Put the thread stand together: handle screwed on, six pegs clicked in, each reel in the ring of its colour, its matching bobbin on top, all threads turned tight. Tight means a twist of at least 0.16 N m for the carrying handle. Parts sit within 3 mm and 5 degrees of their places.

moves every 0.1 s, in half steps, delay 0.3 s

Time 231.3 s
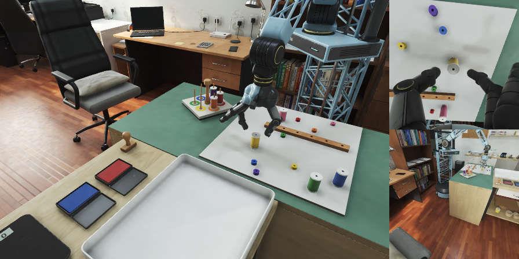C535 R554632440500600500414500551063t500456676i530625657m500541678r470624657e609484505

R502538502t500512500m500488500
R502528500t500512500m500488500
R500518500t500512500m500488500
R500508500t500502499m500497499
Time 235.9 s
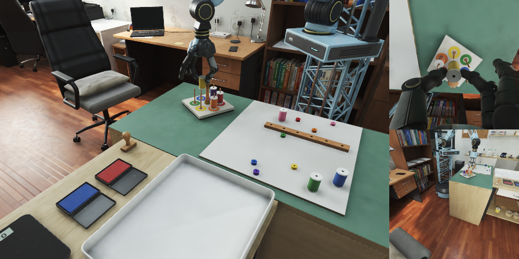C535 R504613513500600500415500552027t500473675i530595676m500523677r470598676e585467545

R495504491
R497504491
R497506493502500500500
R499508496
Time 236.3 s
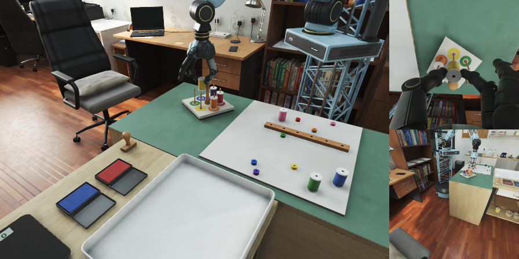C535 R504614511499600501415498552027t500473675i530595676m500523677r470598676e585469543

R499510494
R498510498
R500510500
R500508500
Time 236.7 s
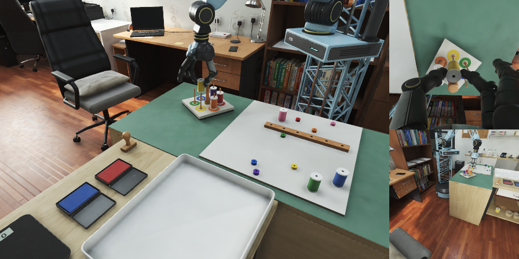C535 R503615510498600502415497552027t500473675i530595676m500523677r470598676e584470541

R500506500
R500506500
R500506500
R500504500
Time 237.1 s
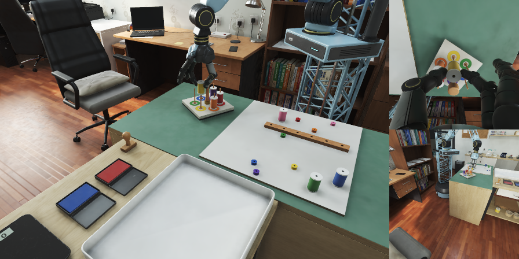C535 R503618510498600502415497552027t500473675i530595676m500523677r470598676e583471541

hold
hold
R500514500t500515496i500499501m500478492r500499500
R500530500t500512497m500482494
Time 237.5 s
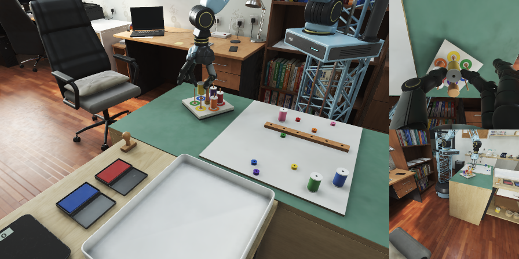C535 R503619510498600502415497552027t500473675i530595676m500523677r470598676e583472540

R500550502t500510497m500485495r500499500
R500562502498500500500t500509498i500499500m500487496r500498501
R498562502t500508498m500488496
R497552504t500507498m500489497
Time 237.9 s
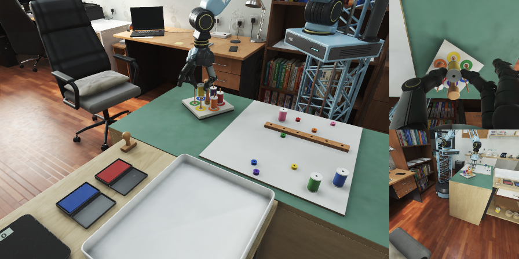C535 R503622510498600502415497552027t500473675i530595676m500523677r470596676e582473540

R500534500498500500500t500507498m500490497r500499500
R500520500t500506498
Rm500491497
R500502500
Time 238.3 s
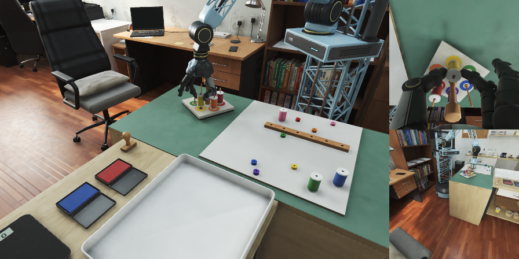C535 R503635510499600502415498552028t500473676i530594676m500524678r470595677e575481538

hold
hold
Rt500504499m500493498
R500500500500502500500t500501500m500498500
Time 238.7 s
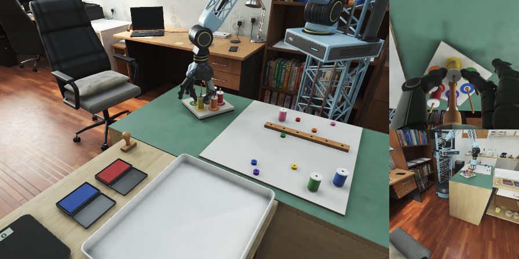C535 R502637510499600501415499552028t500473676i530594676m500524678r470594676e575481538

Rt500499500m500501500
R500500500500500500500
Rt500499500
R500496500t500499500m500501500
R500482500t500497500m500503500
R502464498t500492500i500510495m500508500r500510495
R508432489t500490500i500520489m500510500r500519489
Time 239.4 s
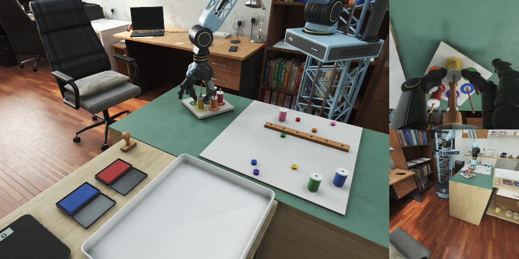C535 R502637510499600501415499553031t500471676i530594676m500526678r470594676e575481538

R519408473t500488500i500520489m500512500r500520489
R541414442500506498500t500490500i500519487m500510500r500519487
R560440413502512498500i500513490r500513491
R571470395502514498500r500509493
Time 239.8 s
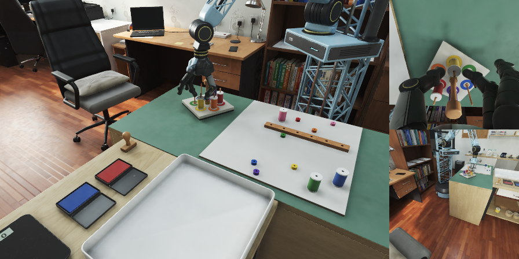C535 R503626508499600501415499553047t500464676i530607670m500534678r470606670e582474539

R577490388500516500500i500505496
R578504390500520500500r500502498
R576510389500522500500i500501499
R577510388500522500500r500502498
